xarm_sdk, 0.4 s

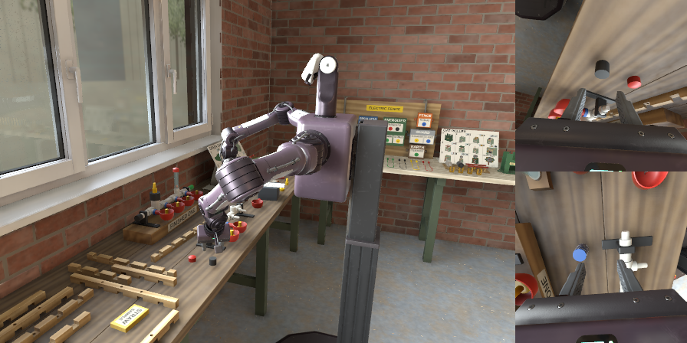R 542 -296 117, 0 0 -100, -100 -1 0, 50. L 406 177 73, 29 -50 -82, 87 50 0, 48. Base. Camera -122 1257 692, 31 -91 -27, -95 -32 2
right.set_servo_cartesian([541.7, -296.4, 117.2, 179.9, -0.2, -89.4])
right.set_gripper_position(389)
left.set_servo_cartesian([406.3, 176.9, 73.5, 179.8, 35.0, 119.9])
left.set_gripper_position(373)
base.move(0.0, 0.0, 0.0)

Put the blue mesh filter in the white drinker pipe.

right.set_servo_cartesian([541.8, -296.5, 117.0, 179.9, -0.2, -89.4])
left.set_servo_cartesian([406.6, 176.1, 20.6, 180.1, 34.8, 120.0])
left.set_gripper_position(64)
base.move(0.0, 0.1, 0.0)
